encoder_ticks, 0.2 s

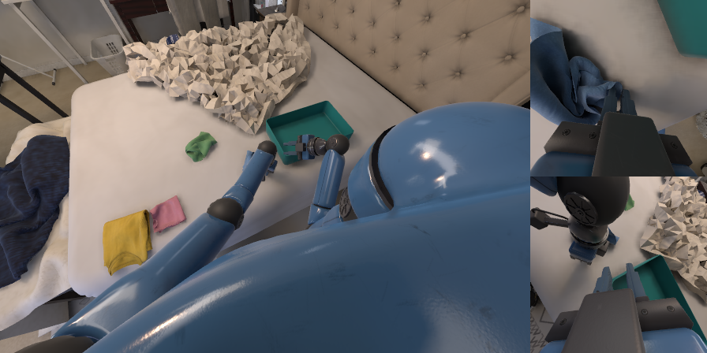R joints 41 -3 122 49 -96 -104, 465 -330 189, 67 42 -62, 74 -34 58, 28. L joints -49 44 38 -5 -76 1, 490 -235 24, 13 -3 -99, -75 -65 -8, 11. Torso joints 586. Base. Camera 88 -30 809, 42 -21 -88, -45 -89 0
2517,2019,3440,2609,952,866,28,1486,2543,2481,1994,1187,2060,11,586,0,0,2048

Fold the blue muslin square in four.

2517,2019,3440,2609,952,866,28,1487,2545,2479,1995,1188,2060,8,586,0,0,2048
